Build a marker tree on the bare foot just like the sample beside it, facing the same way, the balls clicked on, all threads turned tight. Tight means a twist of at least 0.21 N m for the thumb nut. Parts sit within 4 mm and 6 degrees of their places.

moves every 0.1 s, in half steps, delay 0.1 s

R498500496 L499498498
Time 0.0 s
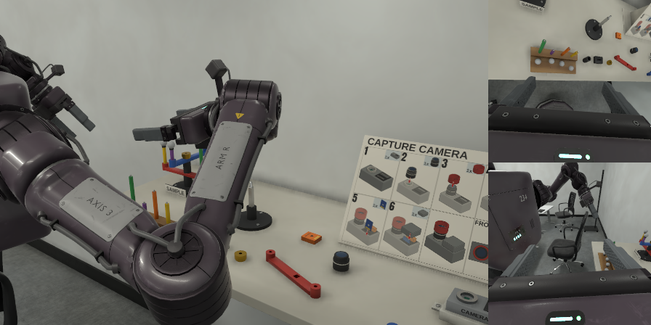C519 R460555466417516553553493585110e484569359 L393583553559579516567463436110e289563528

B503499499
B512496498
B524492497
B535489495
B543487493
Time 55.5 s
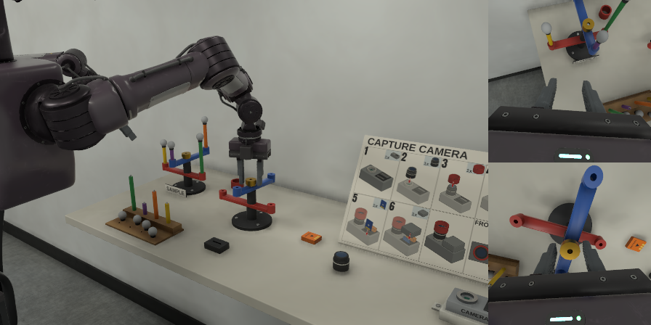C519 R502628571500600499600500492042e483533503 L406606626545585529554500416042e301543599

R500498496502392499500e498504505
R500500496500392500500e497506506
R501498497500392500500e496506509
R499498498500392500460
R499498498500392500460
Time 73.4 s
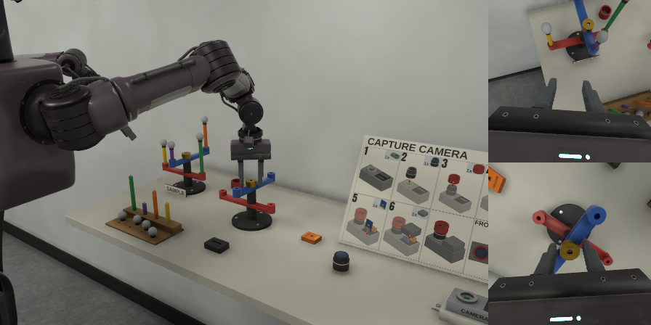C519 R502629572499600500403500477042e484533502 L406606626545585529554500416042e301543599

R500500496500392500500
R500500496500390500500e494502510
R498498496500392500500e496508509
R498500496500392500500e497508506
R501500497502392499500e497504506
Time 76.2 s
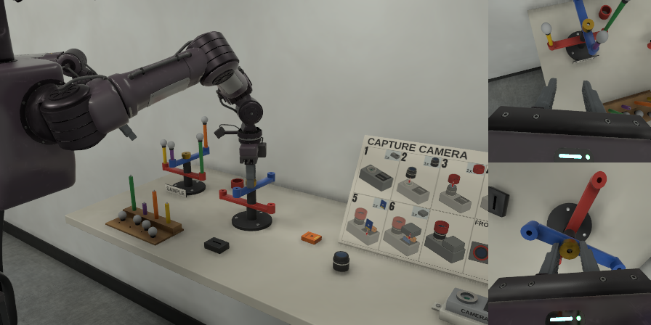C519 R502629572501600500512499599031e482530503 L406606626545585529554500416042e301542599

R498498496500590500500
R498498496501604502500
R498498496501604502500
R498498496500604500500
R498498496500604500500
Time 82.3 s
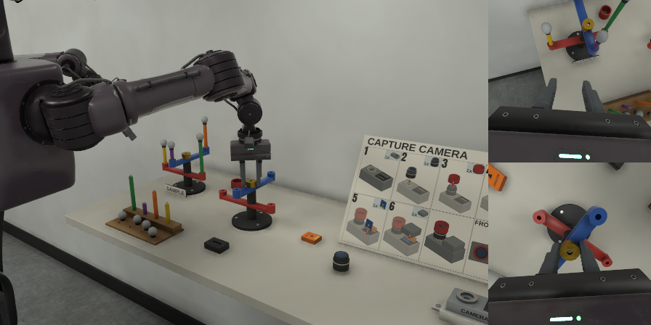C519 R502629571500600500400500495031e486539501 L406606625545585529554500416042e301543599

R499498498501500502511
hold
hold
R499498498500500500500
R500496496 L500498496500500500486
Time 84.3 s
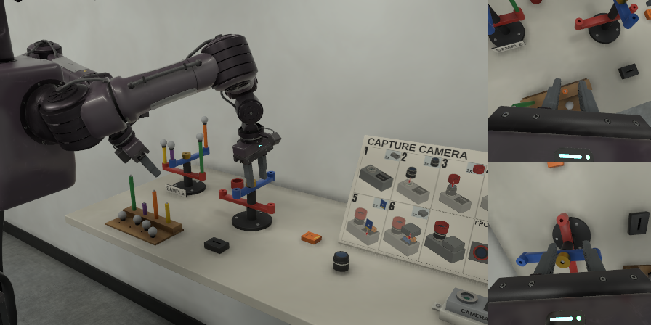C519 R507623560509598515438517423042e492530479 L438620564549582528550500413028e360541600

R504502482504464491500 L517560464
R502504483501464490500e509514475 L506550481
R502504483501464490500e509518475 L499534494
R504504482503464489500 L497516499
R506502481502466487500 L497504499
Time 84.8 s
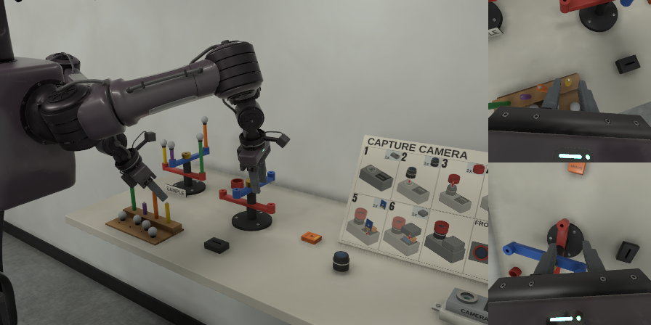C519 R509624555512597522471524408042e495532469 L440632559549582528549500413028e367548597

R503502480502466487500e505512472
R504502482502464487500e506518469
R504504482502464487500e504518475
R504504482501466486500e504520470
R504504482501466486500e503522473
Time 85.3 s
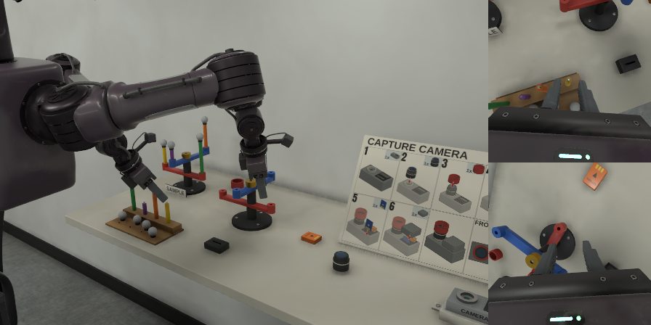C519 R511626550516595528506527404042e496536460 L441632559549582528549500413028e367548597

R504502482501464486500e501512472
R504502482500466484500e500512475
R504502482500466484500e500518470
R504504482499466485500e499516473
R507502483500466484500
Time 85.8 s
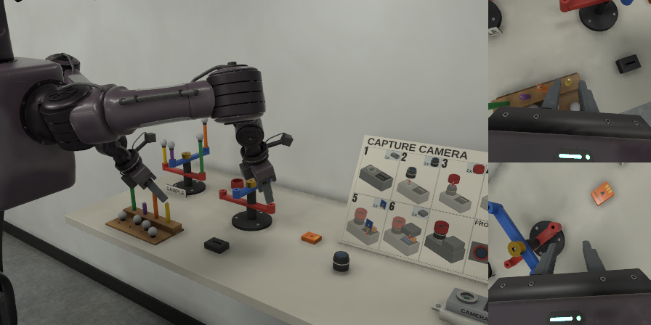C519 R513627545519592533541523412042e495540450 L440632559549582528549500413028e367548597

R504502482500466484500
R504502482499466482500
R504504482499466482500
R504504482499468482500e493518467
R504502482498468480500e494518472
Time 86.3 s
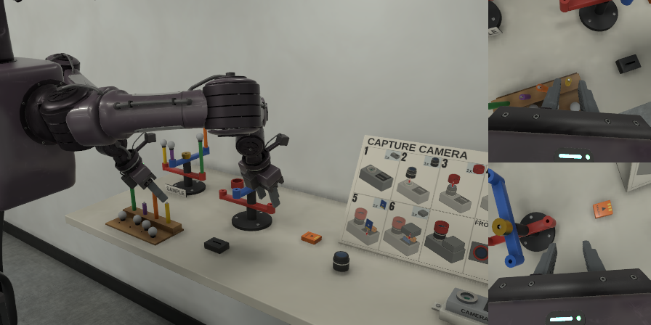C519 R515628540523589540570513430042e494544441 L440632559549582528549500413028e367548597

R504504482498468480500
R503506485502470483500
R503510485501474486500
R501512490500482488500
R499514494501488493500
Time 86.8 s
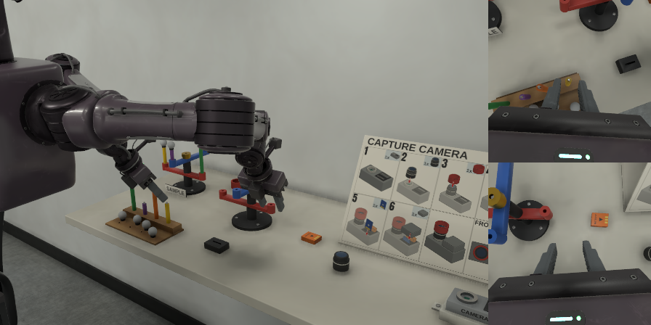C519 R516631536525585546587501451042e491547433 L441632559549582528549500413028e367548597

hold
R497500499
hold
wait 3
R496498502
R495498503
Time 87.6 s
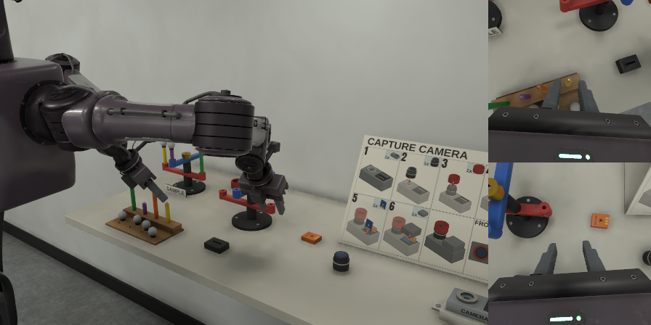C519 R516632536525585547588500453042e491548433 L441632559549582528549500413028e367548597

hold
hold
hold
L502518504501500497500
L507538508
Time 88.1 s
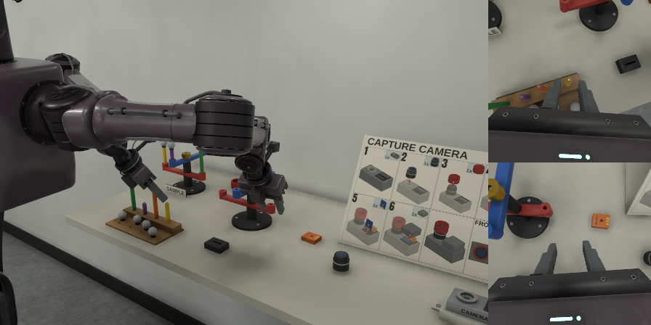C519 R516632536525585547588500453042e491548433 L441633559550582528549500413028e367549598

R497498499 L509548509
L511548508
L507540505
L504530503
L501516502
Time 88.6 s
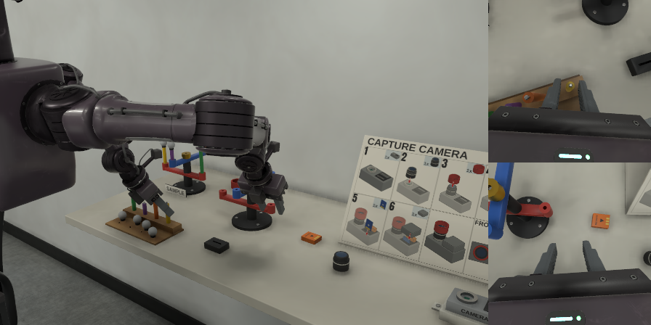C519 R516633536525585547588500453042e491548433 L444645561550582528549500413028e367555597

hold
hold
L497498499500500500472
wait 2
L497500499
hold
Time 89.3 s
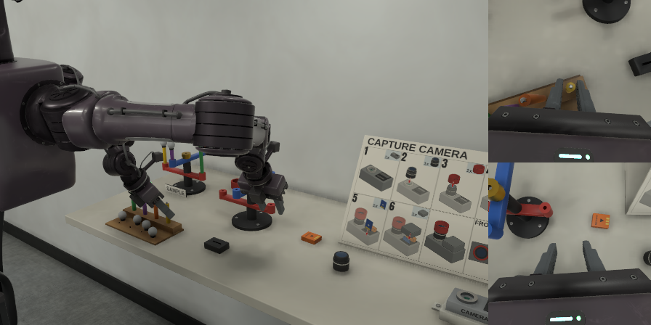C519 R516632536525585547588500453042e491548433 L444646561550582528549500413012e367556597

hold
hold
hold
L497476499
L498450501
L509432509500502500500e496462505
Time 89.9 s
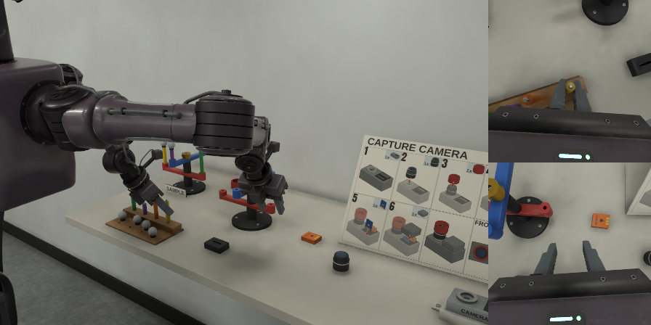C519 R516633536525585547588500453042e491548433 L444641562550582528549500413011e367554597

L522426520500506500500e489454504
L543434540500512500500e482456508
L564450558502518499500
L576462568501520497500
L576474568499520498500
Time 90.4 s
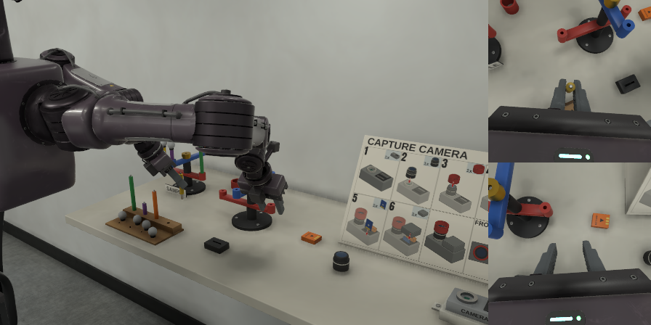C519 R516632536525585547588500453042e491548433 L456626572553582523539501408011e364545599

L570482562499520498500
L561488553501516497500
L545496537502510499500
L528504521500506500500
L512504509
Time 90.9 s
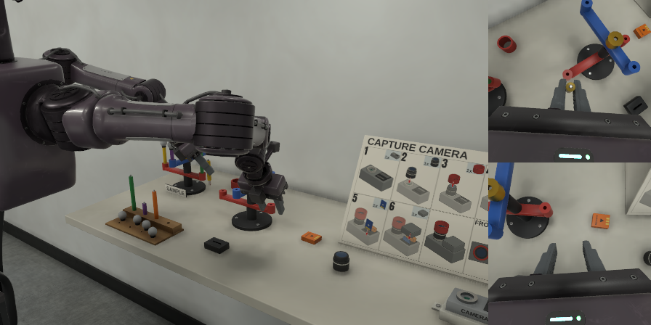C519 R516633536525585547588500453042e491548433 L474624586556582515525500403011e367545597

hold
hold
hold
hold
L497498499
L508498502
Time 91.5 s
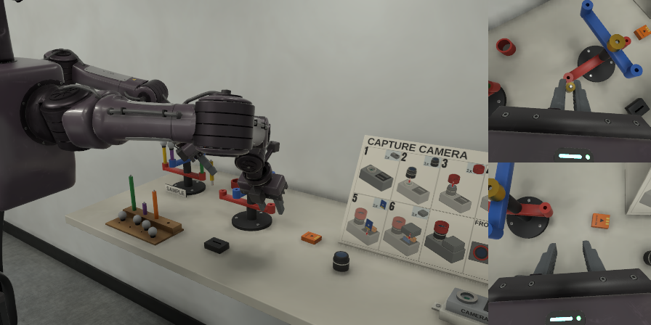C519 R516632536525585547588500453042e491548433 L475624587556582515525500403011e367545597

L525500509
L533506510
L527512508
L516516505
L504516503
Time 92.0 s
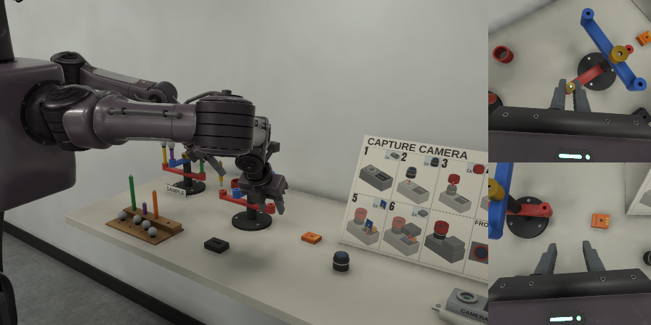C519 R516633536525585547588500453042e491548433 L482627589556582515525500403011e373547594

L498516501
L496516500
L496520500
L497526499
L499520498
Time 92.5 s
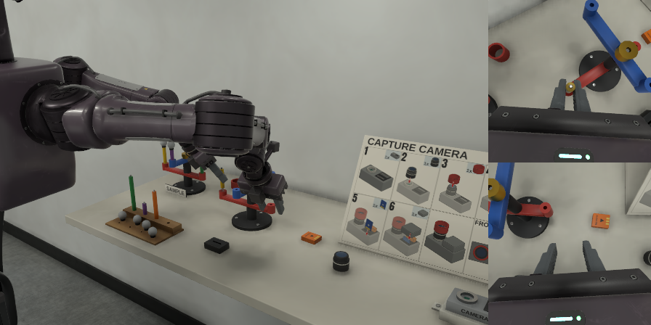C519 R516632536525585547588500453042e491548433 L482633589556582515525500403011e374551594

L497508499
hold
L497500499500502500500
hold
L497500499500500500500
L497500499500500500514
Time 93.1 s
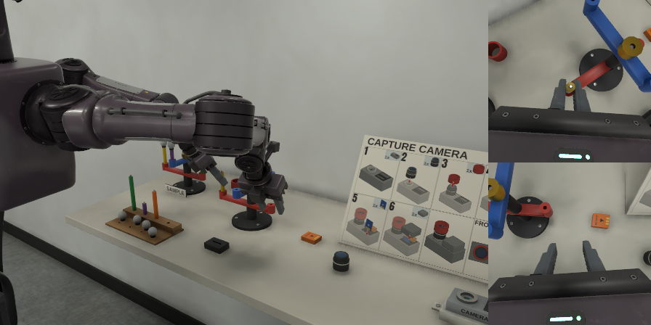C519 R516632536525585547588500453042e491548433 L482634589556582514525500403011e374551593

hold
hold
hold
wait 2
R485492501502498499486 L489486497
R466482505502494499500 L476466493
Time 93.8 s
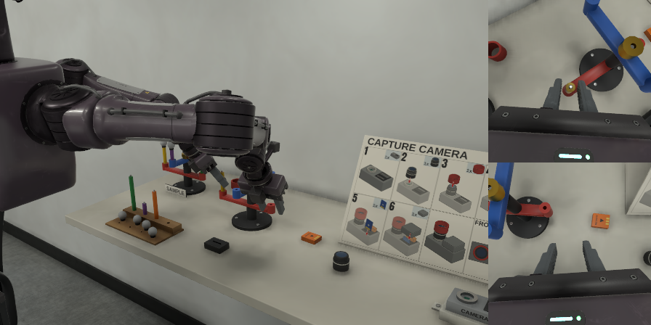C519 R516632536525585547588500453042e491548432 L482634589556582514524500403025e373551594

R441476514500488500500 L458444491e470462516
R417476527501484497500 L442428491500498500500
R403480535501482497500 L426428497500496500500
R399484540500480500500 L413444511500494500500
R400484543501478502500e516480555 L408468528499492503500
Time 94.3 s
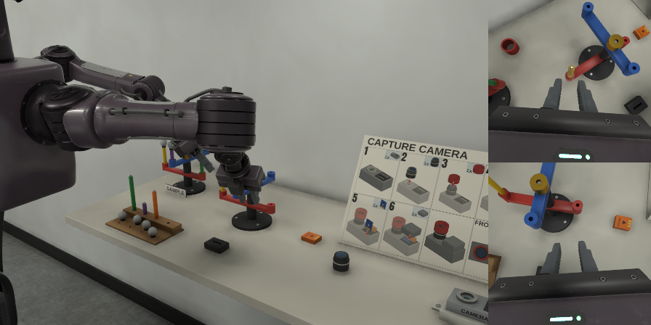C519 R496627543519584550594500465028e493546438 L468618588556581516526500404025e358540601

R400486541502480499500e516480562 L407492542499490503500
R401486540502480499500e513480566 L406510549498488501500
R401488540503480501500e511480574 L405516552498488501500
R400486541503480501500 L405518552499488503500
R400486541502478499500 L405518552499486503500
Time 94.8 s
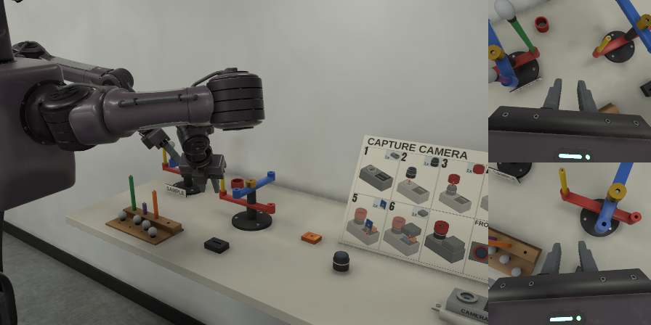C519 R469624555509583554599500484028e496540456 L442618601553582520536500407025e333540605

R401486540502478499500 L405520552499486503500
R401486540500480500500 L405518552499488503500
R401488540501480502500e483482594 L408518553499488503500e422508486
R401488540503480501500 L410518552498486501500e422506479
R403488539503480501500 L409518550500486500500
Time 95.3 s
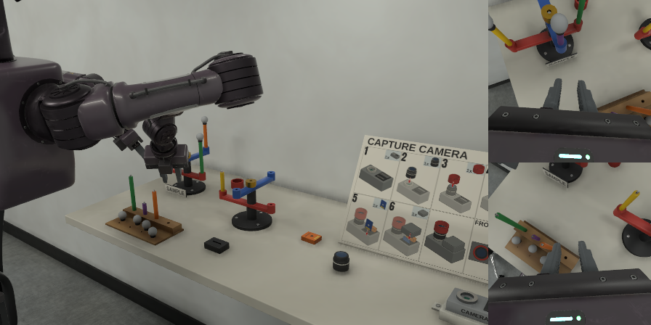C519 R442621567498583556600500504028e493536482 L417623616548584526548500412025e309544602

R403488539503480501500 L409518550501488502500
R409490538502480499500 L414518547499488503500
R419494535500482500500 L425520541499488503500
R437500527501488502500e468500554 L442522532499492503500
R460502519503492501500 L464522517500496500500
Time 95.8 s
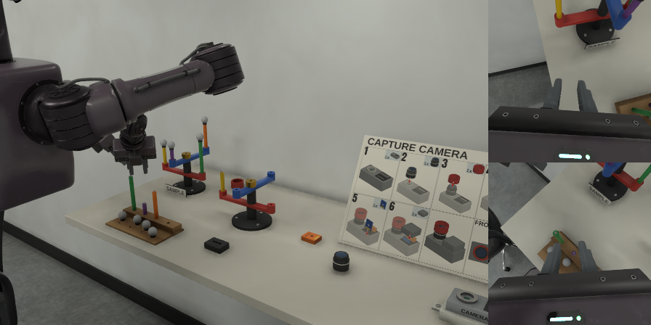C519 R417619579488582555598500522028e484535503 L394629629544585531558500418025e292548594

R481502511 L483514507500496500500
R494500501501498502500
L501498497
hold
hold
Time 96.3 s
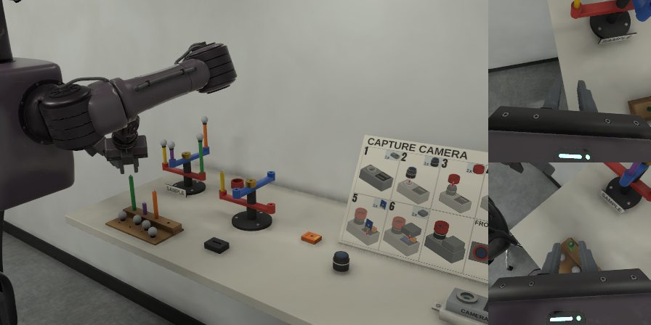C519 R413619581486582556597500525028e482535505 L390632631543585531559500419025e291549593

hold
hold
R503500496 L503498496
hold
hold
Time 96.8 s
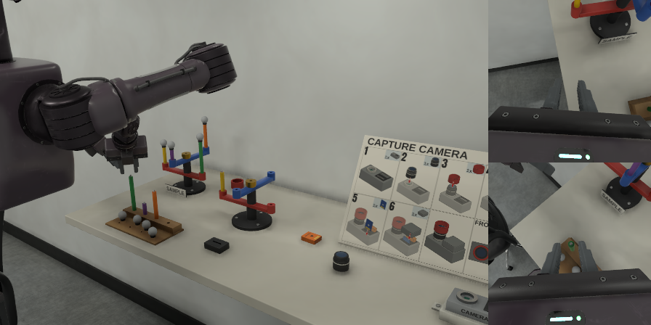C519 R413619581486582556597500525028e482536505 L390632631543585531559500420025e291549593

hold
hold
R499518503
R499538507
R499548510
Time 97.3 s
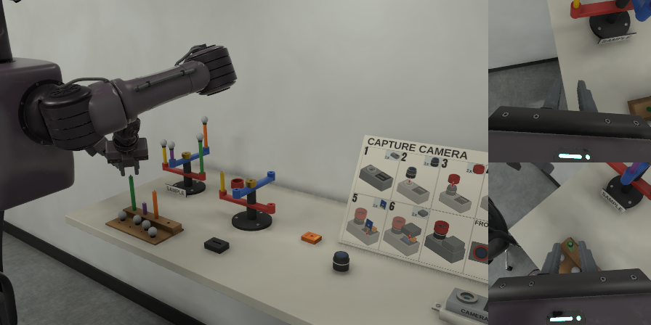C519 R413624582486582555597500525028e482538506 L390632631543585531559500420025e291549593

R498548513
R496542509
R497532504
R498514501
hold
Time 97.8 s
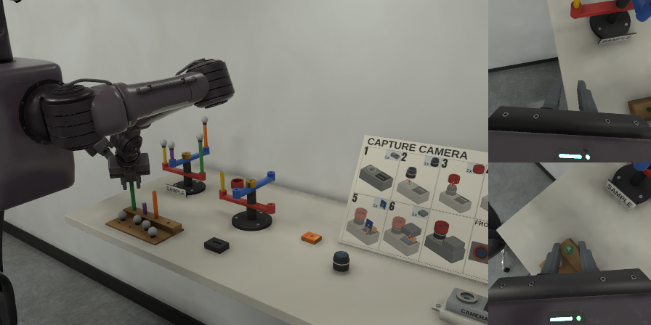C519 R412634585486582556597500525028e481545509 L390632631543585531559500420025e291549593

R501498497
R501498497500500500472
R501500497
hold
hold
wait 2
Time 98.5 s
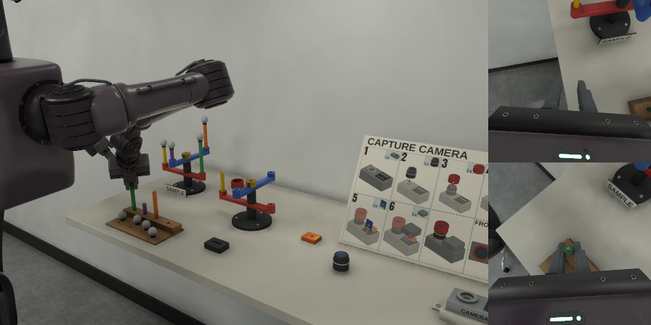C519 R412634585486582555597500525011e481545509 L390632631543585531559500420025e291549593

hold
hold
R501476497
R501452497
R504432495e501456490
R510422490500502500500
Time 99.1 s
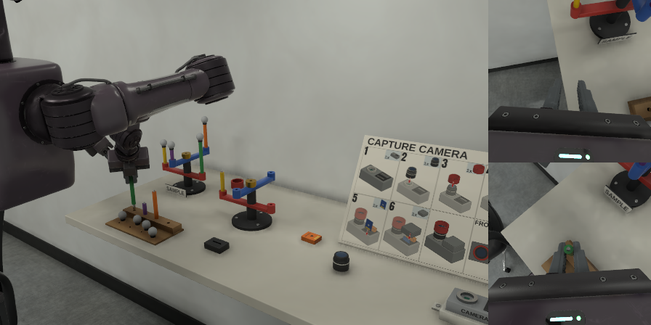C519 R413625585486582556597500525011e481539508 L390632631543585531559500420025e291548593

R526414486500506500500
R546414479500512500500
R565426473500516500500
R579442466500518500500
R588456461500520500500
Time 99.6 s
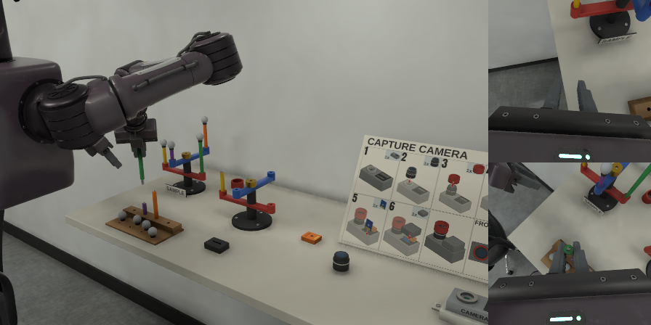C519 R427604579492582557599500513011e488529493 L390632631543585531559500420025e291548594

R592468461500522500500e526488422
R594480460499524498500
R596486459499524498500
R598492458500524500500
R599494455500524500500
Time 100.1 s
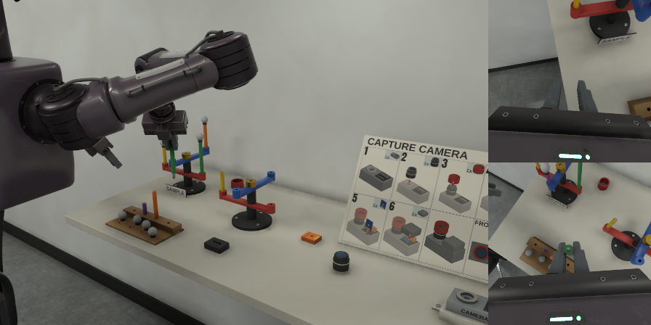C519 R453599568505582557600500491011e494529470 L390632631543585531559500420025e291548593

R599494455500524500500
R598496458500522500500e502516428
R599498460500522500500
R597500461499524498500
R599504464499524498500
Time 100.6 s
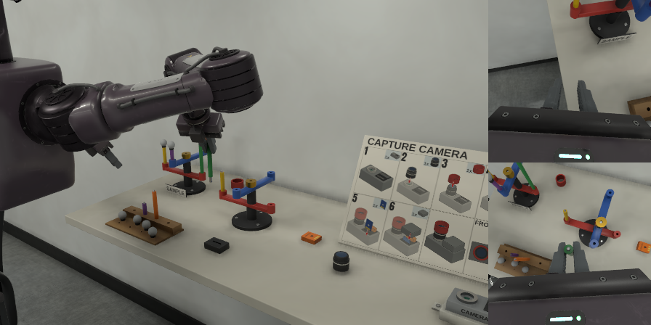C519 R481598556517582555595500469011e494535449 L391632631543585531559500420025e291549593

R601512468500524500500
R597522474500522500500
R593530483500520500500e499510489
R579538498501516497500
R558542509501510497500
